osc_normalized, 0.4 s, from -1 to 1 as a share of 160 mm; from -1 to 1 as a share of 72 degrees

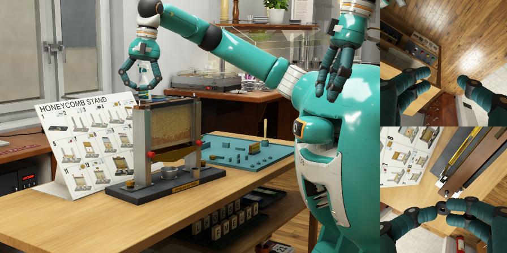R 558 -275 312, 17 3 -98, -88 46 -14, 10, tips 0 -17 130, 12 11 130, -12 10 131. L 376 324 365, 26 -10 -96, 44 90 3, 38, tips 0 28 146, 12 -27 146, -12 -27 147. Base. Camera 1003 1061 480, -41 -89 -19, -91 41 0

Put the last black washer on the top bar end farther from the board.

[0.006, 0.001, -0.071, 0.038, -0.102, -0.156, 1.00, 0.000, 0.000, 0.000, 0.000, 0.000, 0.000, 0.000, 0.000, 0.000, 0.000, 0.000, 0.000, 0.000, 0.000, 0.000, 0.40, 0.000, 0.000, 0.000, 0.000, 0.000, 0.000, 0.000, 0.000, 0.000, 0.000, 0.000, 0.000]
